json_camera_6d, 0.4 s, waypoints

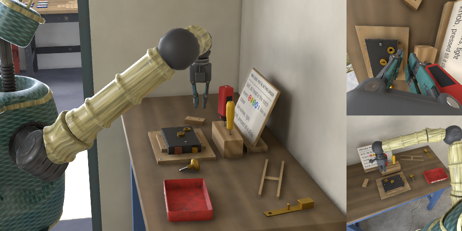R 103 -51 2062, 2 93 36, 99 2 -10, 17. Base. Camera 852, 0 -93 -36
{"arm": {"position": [0.103, -0.051, 2.062], "rotation": [0.099, -0.360, 0.928, 0.995, 0.018, -0.099], "gripper": 0.017}, "base": [0.000, 0.000, 0.000]}

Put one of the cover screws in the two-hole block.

{"arm": {"position": [0.089, -0.024, 2.027], "rotation": [0.508, -0.313, 0.802, 0.861, 0.171, -0.479], "gripper": 0.017}, "base": [0.000, 0.000, 0.000]}
